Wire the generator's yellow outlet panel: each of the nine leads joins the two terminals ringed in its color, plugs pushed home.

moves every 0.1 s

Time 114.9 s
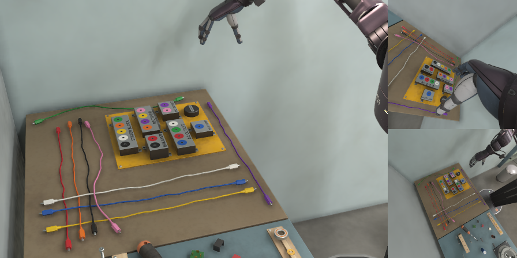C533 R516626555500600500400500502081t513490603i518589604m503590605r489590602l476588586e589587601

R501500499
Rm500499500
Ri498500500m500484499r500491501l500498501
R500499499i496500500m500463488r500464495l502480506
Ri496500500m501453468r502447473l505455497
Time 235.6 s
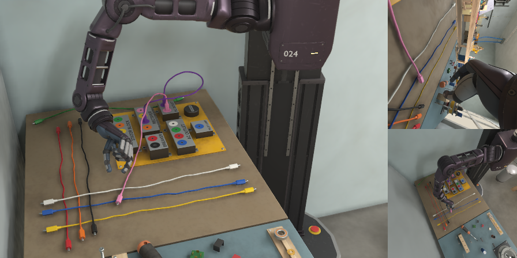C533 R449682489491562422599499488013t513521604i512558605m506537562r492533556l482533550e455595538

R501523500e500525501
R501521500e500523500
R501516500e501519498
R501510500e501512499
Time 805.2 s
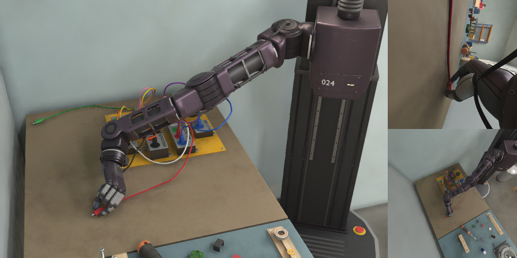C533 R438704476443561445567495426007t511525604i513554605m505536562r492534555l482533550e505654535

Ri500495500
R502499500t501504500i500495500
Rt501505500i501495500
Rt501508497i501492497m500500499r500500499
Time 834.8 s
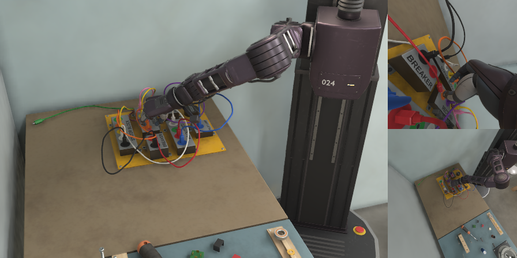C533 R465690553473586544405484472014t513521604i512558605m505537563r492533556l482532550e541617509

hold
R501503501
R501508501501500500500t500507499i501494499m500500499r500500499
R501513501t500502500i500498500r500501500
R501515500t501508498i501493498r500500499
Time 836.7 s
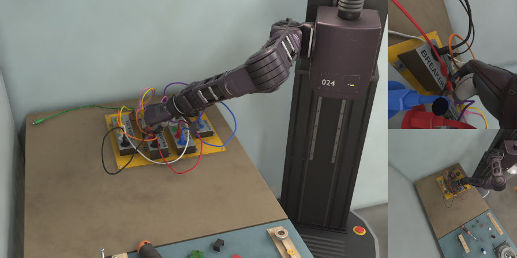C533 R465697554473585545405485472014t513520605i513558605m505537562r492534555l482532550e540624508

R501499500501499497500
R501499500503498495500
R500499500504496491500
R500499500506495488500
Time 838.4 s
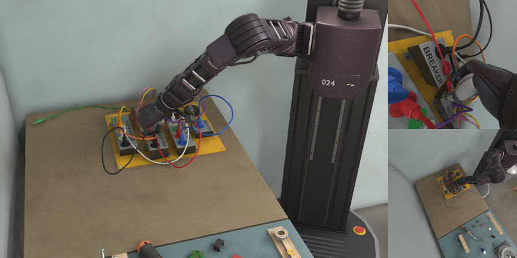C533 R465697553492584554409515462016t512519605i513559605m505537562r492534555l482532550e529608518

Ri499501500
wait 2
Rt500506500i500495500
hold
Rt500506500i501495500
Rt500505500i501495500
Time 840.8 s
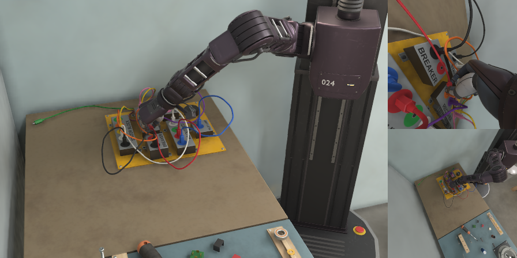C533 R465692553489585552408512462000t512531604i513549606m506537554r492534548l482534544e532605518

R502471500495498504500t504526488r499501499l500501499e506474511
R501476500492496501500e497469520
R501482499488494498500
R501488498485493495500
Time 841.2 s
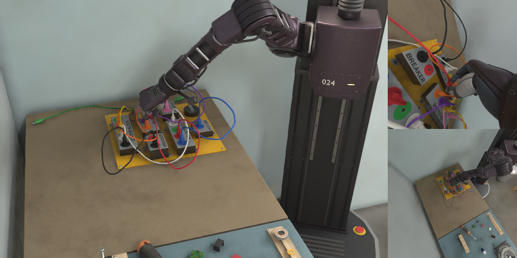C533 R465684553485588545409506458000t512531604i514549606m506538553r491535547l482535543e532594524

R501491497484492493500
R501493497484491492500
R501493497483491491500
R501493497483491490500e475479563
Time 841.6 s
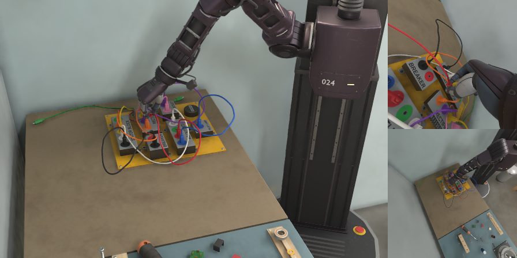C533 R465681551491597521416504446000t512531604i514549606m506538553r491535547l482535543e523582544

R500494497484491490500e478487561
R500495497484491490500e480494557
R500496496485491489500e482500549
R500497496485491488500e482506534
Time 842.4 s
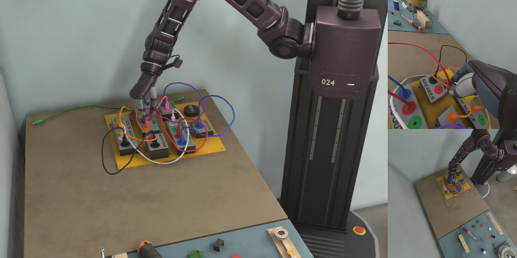C533 R466679547521596483431502427000t512531604i514549606m506538553r491535547l482535543e510584569

R500504496487492486500e479526497
R500504496488492486500e480526503
R500503495488492486500e480526509
R500503496489493487500
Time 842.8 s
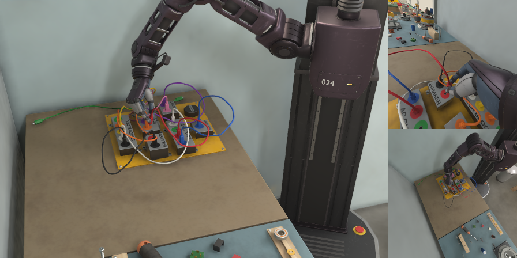C533 R466680545541586471440501420000t512531604i514549606m506538553r491535547l482535543e502593570

R500503496490494488500
R500503497493496491500
R501501498495497494500
R501500499
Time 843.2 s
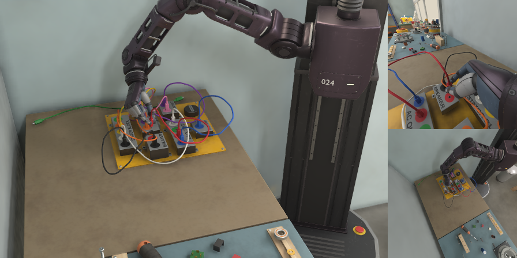C533 R466681544554577466446500416000t512531604i514549606m506538553r491535547l482535543e497600573

hold
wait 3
R501499499
hold
hold
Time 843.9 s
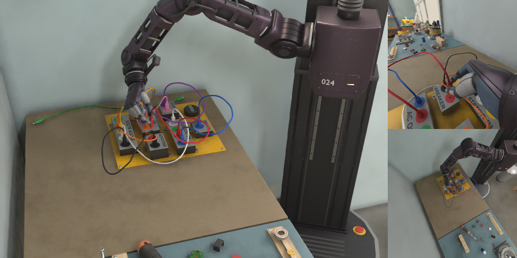C533 R466681543554576465446500416000t512531604i514549606m506538553r491535547l482535543e497600573

hold
R500505500500500499500t504529485i505471484r500501499
R500510500500500498500t505533481i506467480
R500516500500500497500i507467480
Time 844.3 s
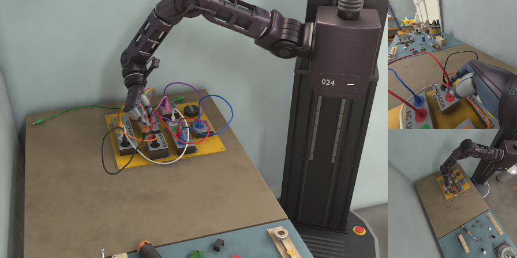C533 R466684543556575465446501416000t510532604i514549606m506538553r491536547l482535543e496602573

R501519500500500496500t506533481i506466479
R501517500i507466479
R501513500
R501508500t512532482
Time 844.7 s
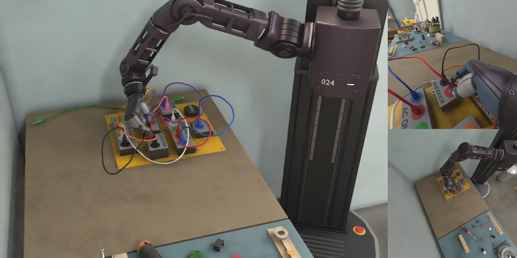C533 R466689543558573465446503416000t504533603i514547605m506538553r491536547l482535543e494608574

R501506500500500500500t513532483
R501505500
R501504500t519525487i504481486
Rt510513492i500498500
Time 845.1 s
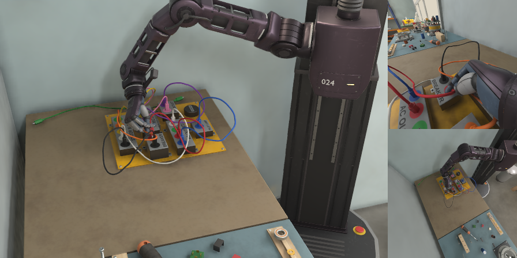C533 R466692543558573465446503416000t508551595i519519589m506540552r491536547l482535543e493610575

Rt507507497i498507507
Rt507508497i499505505
Rt507511494i500500499
Rt503485508i496519512m500497510r500498509l500498507
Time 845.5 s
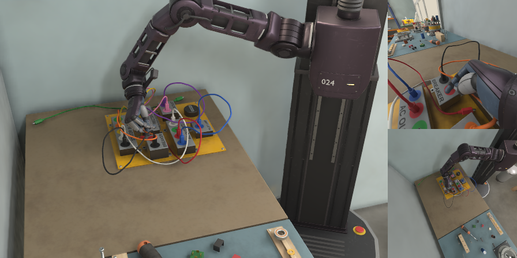C533 R466692543558573465446503416000t510551597i519521592m505540553r491536547l482535543e493610575

Rt503485508
hold
Rt505495503i499507503
Rt505496503
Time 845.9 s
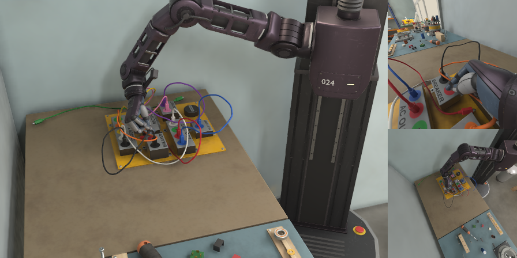C533 R466692543558573465446503416000t507542602i516532601m505537562r491534555l482533550e493610575

Rt505498503
Rt506503500i500499500m500499500l501500500
Rt508516492i503486492m500499498r500500498l501500498
Rt510529482i505476482m500500497
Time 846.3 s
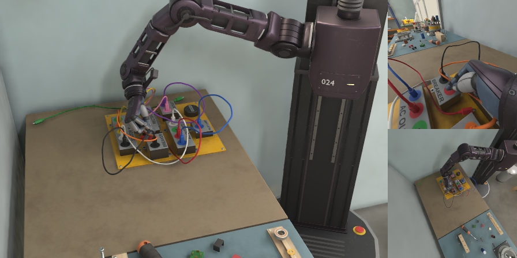C533 R466692543558573465446503416000t507544602i516530600m505538561r492534554l482533549e493610575

Rt511530482i506476481m500500497r500500497
Rt510525485i504482485l501500498
Rt509521487i503487488m500500498r500500498
Rm500500498r500500498l500500498
Ri503488489m500500498r500500498l500500498
Rt508519489i502490492r500500498
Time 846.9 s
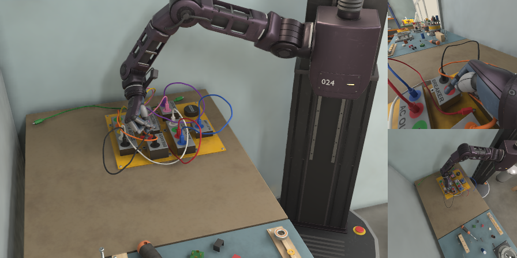C533 R466692543558573465446503416000t508552598i518521594m505542559r492534551l482533546e493610575

Rt508518489i502491492m500499498r500500498l500500498
Ri503489491r500500498l500501498
Ri503488489r500501498
hold
Rr500501499l500501499
Ri502490491r500501499
Ri502491492
Rr500501499
Rt507517489
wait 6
Rt506517489
Rt506511494i501496497r500500501l500500501
Rt504494502i498514507m500496501l501498502
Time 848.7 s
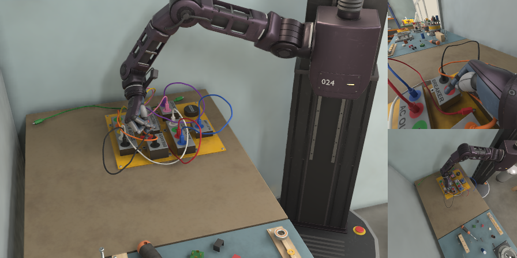C533 R466692543558573465446503416000t508553598i518521594m505544559r492536547l482535543e493610575

Rt500476506i495530511m500494503r500498505l500499504
Rt503472506i495533510m500496502l500499506
Rl500499505
Rt505484503i497517504m500498501r500500502
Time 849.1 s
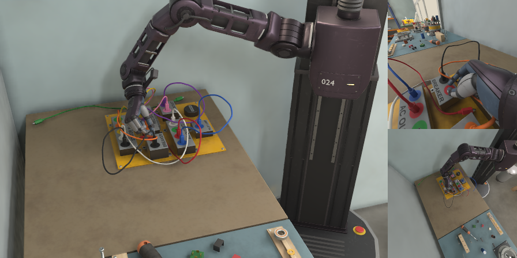C533 R466692543558573465446503416004t510528604i514550604m505539562r492534552l482533549e493610575

Rt503494500i499508501r500500502
Rm500499500
R501499500t501499500i500504500m500499500r500500502
R501498500i499503500l500500501
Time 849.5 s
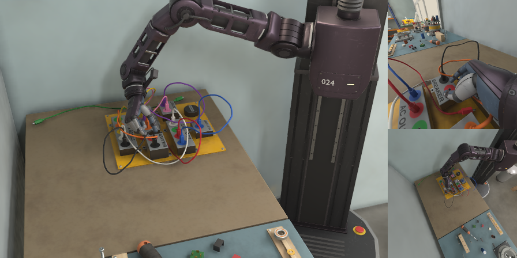C533 R466692544558573465446503416012t513522604i513557605m505537562r492534554l482532550e493610575

R501497499
R501497499l501501501
R501494499l501500500
R501489500500499500500i500501500
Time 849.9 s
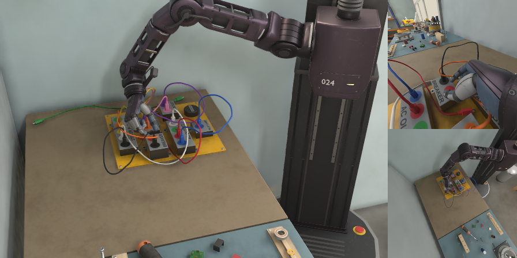C533 R466691543558573465446503416013t513522605i512558605m505536563r492534555l483533551e493609574

R501481500501499500500
R501475499501498499500e507485498
R501470499501498499500i500500501e508482503
R501468499i500499500e509481504
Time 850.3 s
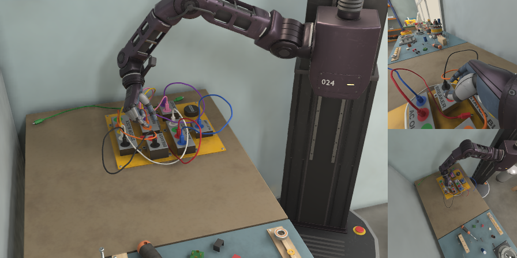C533 R466681543560573467448504415013t513522605i512559606m505536563r492534555l483533550e496603574

R502470499502500501500i500499500e510480499
R504473497503501502500i500498500
R507479493505503505500i500499500
R510485489506506508500
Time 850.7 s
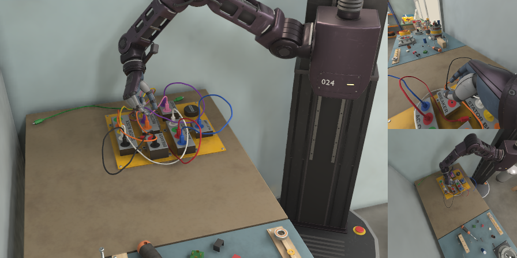C533 R467671542556577469446506416012t513522605i513557606m505536562r492534555l483533550e501594572

R513491486509508510500e524473476
R514494485510510511500e527474472
R515496484511510511500e530476471
R515496483512510511500e532478473
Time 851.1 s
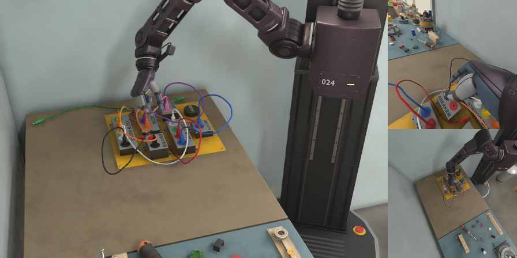C533 R471670537542587473436508424012t513522605i513557606m505536562r492534555l483533550e511583562

R515496483513510511500
R515496484513511511500
R516497483513511510500
R516497483513511510500
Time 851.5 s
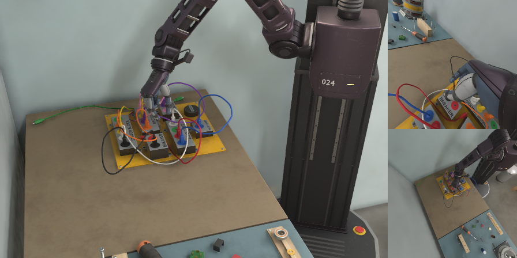C533 R477668530524596486423510437012t513522605i513557606m505536562r492534555l483533550e525577551

R515497483514511509500e539494469
R515497483514511509500e539497471
R515498484514511508500e540503468
R514499484513510507500
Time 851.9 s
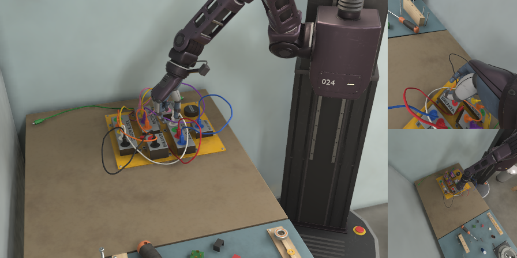C533 R482668524512599502413511451012t513522605i513557606m505536562r492534555l483533550e541575538

R513503486512509506500e533512471
R511509488510507504500e520511480
R508517493507505502500e504509489
R506524497e491508494
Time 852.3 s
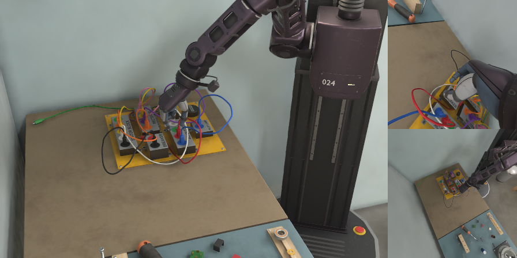C533 R485672520508599513409512461012t513522605i513557606m505536562r492534555l483533550e550579529

R505529500502501499500e486512491
R506530501501500498500e490519484
R505531501501500498500e495527477
R505531501500499498500
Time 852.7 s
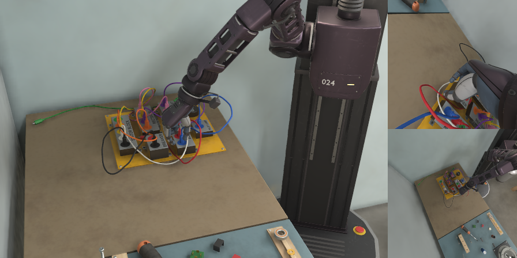C533 R487683521510598514409515461012t513522605i513557606m505536562r492534555l483533550e547586524

R505529501
R505526501500500498500
R504520501501500499500
R502513500
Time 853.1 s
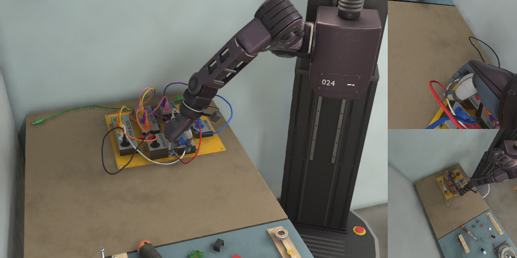C533 R488694521512598515410517461012t513522605i513557606m505536562r492534555l483533550e546597516

R502506500
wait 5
R501499501
hold
hold
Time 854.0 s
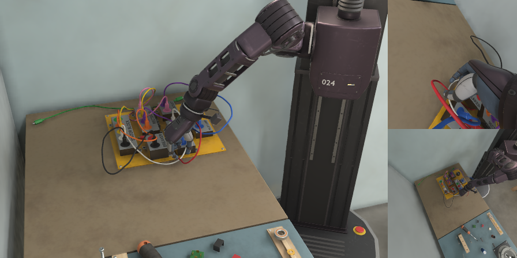C533 R488695521512598515410517461012t513522605i513557606m505536562r492534555l483533550e547599515

R500503501
R500507502
R500512502
R500514501
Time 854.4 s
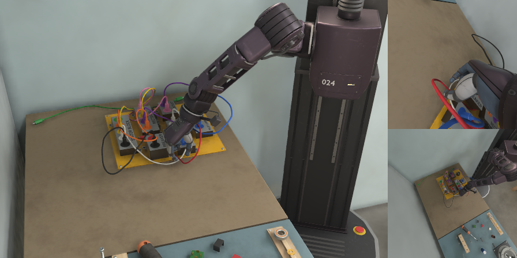C533 R488697521512598515410517461012t513522605i513557606m505536562r492534555l483533550e546602513

R501512500500500499500
R501508501
hold
hold
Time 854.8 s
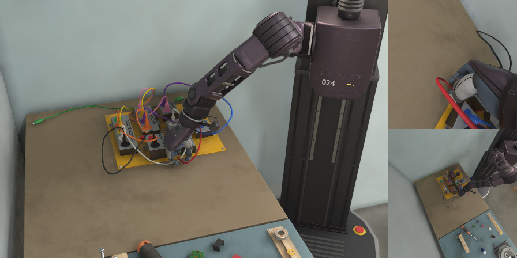C533 R488701521513598515410518461012t513522605i513557606m505536562r492534555l483533550e545605512

hold
Rt500505500i500494500
hold
Rt500505500i501494500
Rt500505500i501494500
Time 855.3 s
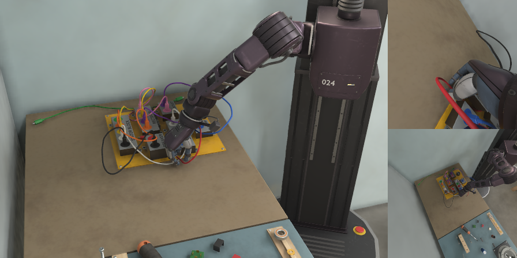C533 R488701522513598515410518461005t513527605i513551606m505536562r492534555l483533550e545605512

Rt500505500i501494500
Rt500505500i501494500
Rt500505500i501494499
Rt500505500i501493499
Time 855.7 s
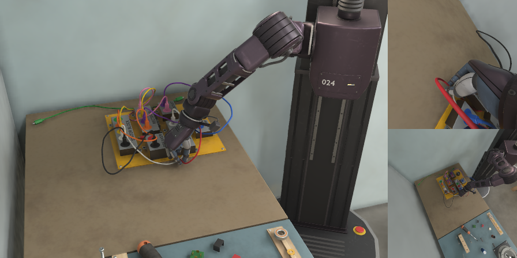C533 R488701522513598515410518461000t513531605i514545606m505536562r492534555l483533550e545605512

Rt500506500i501493498
Rt500507499
Ri500495499
Rt500510497i501491497m500500499r500500499l500500499
Rt501514495i502486495m500500497r500500497l500500498
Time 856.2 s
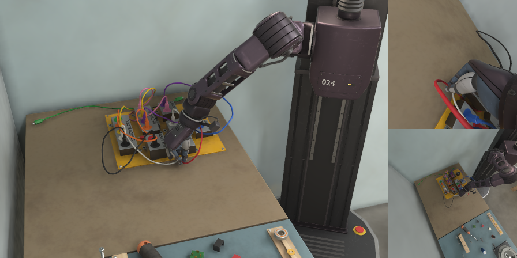C533 R488701522513598515410518461000t513533606i514544606m505536562r492534555l483533550e545605512

Rt501515494i502485494
Rm500500497l501500498
Rm500500497r500500498l501500498
Ri497488495r500500498
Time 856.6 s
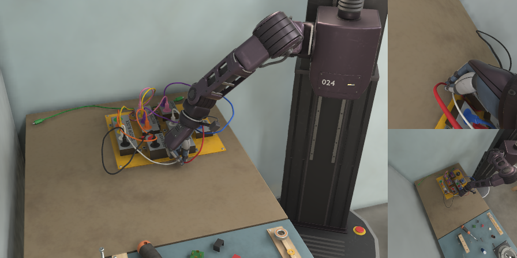C533 R488701522513598515410518461000t516534605i520542605m505536558r492534552l483533548e545605512

Rm500500497r500500498l500500498
Rr499500498l500500498
Rm500500497r499500498l500500498
Rr500501498l500500498
Rm500501498
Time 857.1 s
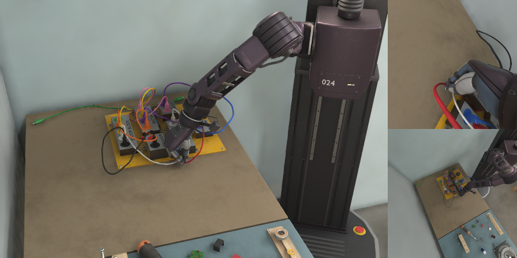C533 R488701522513598515410518461000t516534605i520541605m505536554r492534549l482533544e545605512

Rr500501499l500501499
hold
Rr499501499
Rl500501499
Rr500501499
hold
Rl500501500
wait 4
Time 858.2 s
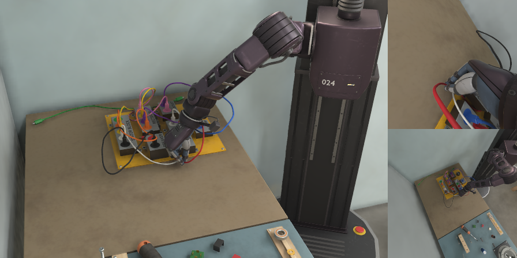C533 R488701522513598515410518461000t516534605i520541605m505537553r492536547l482535543e545605512

R501497500
R501494499499500501500e501494502
R502489499499499502500e500487506
R502483498499499502500e500480510
